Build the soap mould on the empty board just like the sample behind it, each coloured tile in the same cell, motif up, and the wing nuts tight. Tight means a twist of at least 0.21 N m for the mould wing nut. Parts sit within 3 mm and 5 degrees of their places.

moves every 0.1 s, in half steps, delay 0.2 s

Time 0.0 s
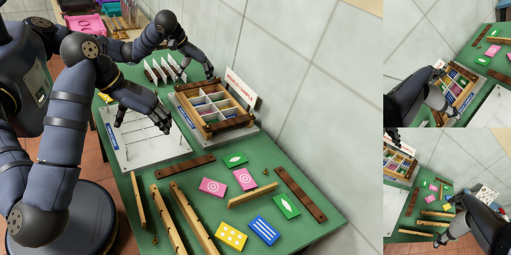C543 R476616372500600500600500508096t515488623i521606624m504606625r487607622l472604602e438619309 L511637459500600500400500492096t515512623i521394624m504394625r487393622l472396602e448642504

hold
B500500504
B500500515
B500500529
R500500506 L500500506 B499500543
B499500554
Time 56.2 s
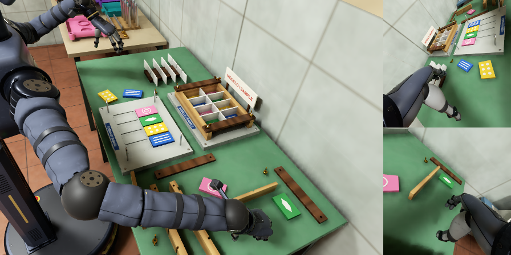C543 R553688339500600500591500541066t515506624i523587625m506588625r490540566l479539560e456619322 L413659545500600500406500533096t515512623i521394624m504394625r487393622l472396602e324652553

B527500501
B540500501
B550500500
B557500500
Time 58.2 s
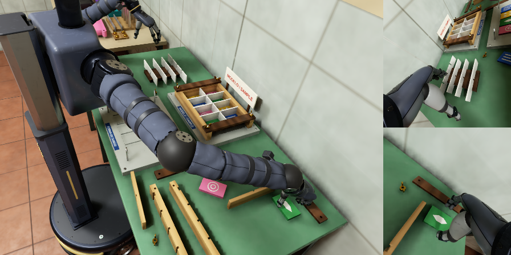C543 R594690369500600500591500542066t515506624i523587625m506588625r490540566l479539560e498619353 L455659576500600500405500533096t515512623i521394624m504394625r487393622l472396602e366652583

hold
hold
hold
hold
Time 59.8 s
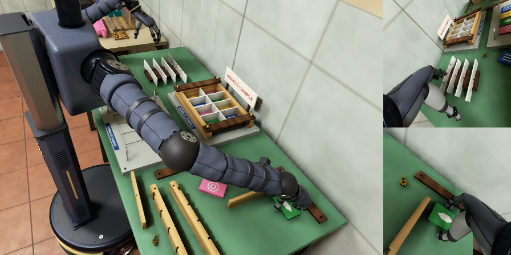C543 R594698369500600500591500541064t515507624i523586625m506587625r490540566l479539560e500620354 L455659576500600500405500533096t515512623i521394624m504394625r487393622l472396602e366652583

Rt502525496i499489499m500490498r500500497l500500497
Rt503539489i499480496m500481495l501500497
Rt503537488i498480496m500482495r500500497
Rt503539487i498477495m499479494r500500497l501501498
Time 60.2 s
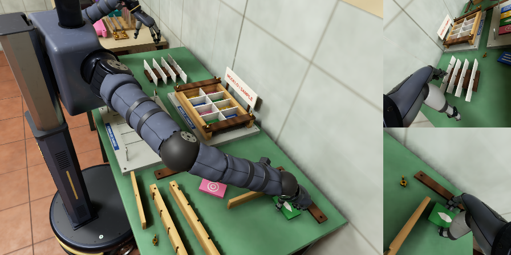C543 R594698369500600500591500541049t515516625i523580625m506580625r490540564l479540558e500620354 L455659576500600500405500533096t515512623i521394624m504394625r487393622l472396602e366652583

Rt504538488l500500498
Rt503535489i499479496m499481495r500500497l500500498
Rt503531491i499482497m500484496l500500498
R500498500t502524494i499486498m500488497r499500497l500501498
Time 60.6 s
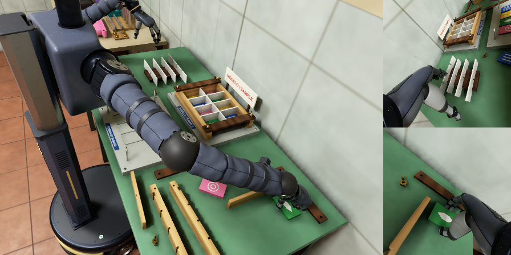C543 R594698369500600500591500541048t515517625i523579625m506580625r491540561l479540555e500620354 L455659576500600500405500533096t515512623i521394624m504394625r487393622l472396602e366652583

R500494500t502520496i499489499m500490498l500501498
R500488500t501518497i499490499m500491499r500501498l500501498
R500480500t501517497l500501498
R500470500t501519496i499489498m500490498r500501499
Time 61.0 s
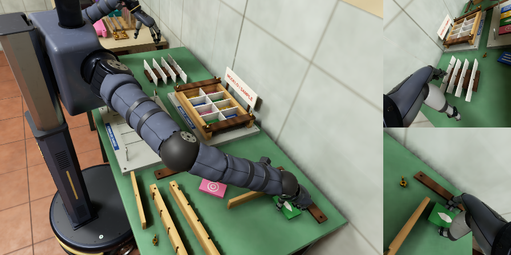C543 R594698369500600500591500541049t515516624i524579625m506580625r490540558l479541553e500620354 L455659576500600500405500533096t515512623i521394624m504394625r487393622l472396602e366652583

R500452500t502524495i499487498m499488497r499501499
R499438499t502529493i499485497m499486496r499501499
R500444500t503532492i498483497m499485496r500502499
R500460500m500485496
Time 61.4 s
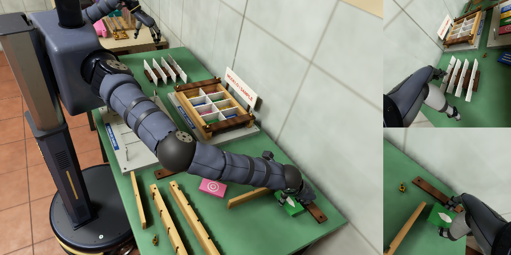C543 R594689369501600500591499541049t515516624i524579625m506579625r490542556l478542551e498619352 L455659576500600500405500533096t515512623i521394624m504394625r487393622l472396602e366652583

R500480500
R500494500
Rt502530493i499485498m500486497
Rt502528494m500487497
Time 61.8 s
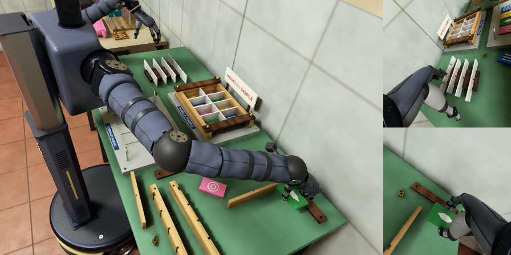C543 R594682369500600500591500541048t515516624i523579625m506579625r490543556l478542551e496617351 L455659576500600500405500533096t515512623i521394624m504394625r487393622l472396602e366652583

Rt502526494i499486498m500488497
Rt502525495i499487498 B495500500
Rt502524495m499489497 B485500500
Ri499488498 B474500500
B465500500
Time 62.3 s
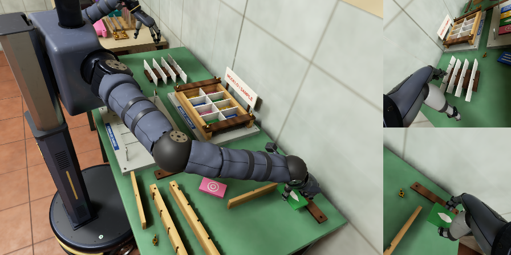C543 R594682369500600500591500541048t515515624i524579625m507579625r490543556l478542551e495617351 L455659576500600500405500533096t515512623i521394624m504394625r487393622l472396602e365652583

B456500500
Rt502525495i499487498 B448500500
B443500500
B438500500
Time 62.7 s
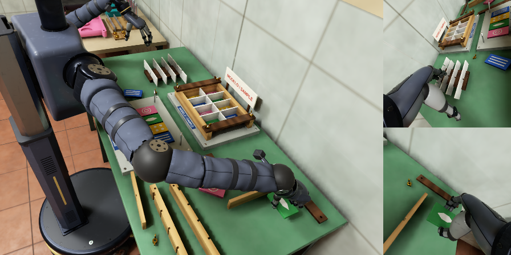C543 R582682360500600500591500541048t515515624i524579625m506579625r490543556l478542551e483617342 L442659567500600500405500533096t515512623i521394624m504394625r487393622l472396602e353652574

B435500500
B434500500
B435500500
Rt502526494m500488497 B438500500
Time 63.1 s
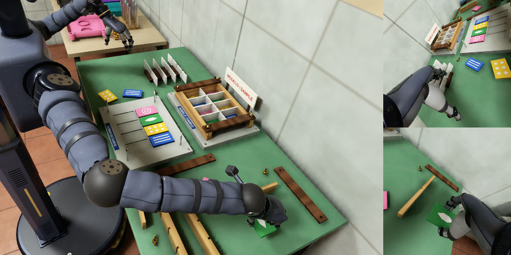C543 R560682344500600500591500541049t515515624i524579625m506579625r490543556l478542551e461617326 L420659551500600500405500533096t515512623i521394624m504394625r487393622l472396602e331652558

B442500500
B447500500
Rt502527494i499486498 B455500500
B464500500
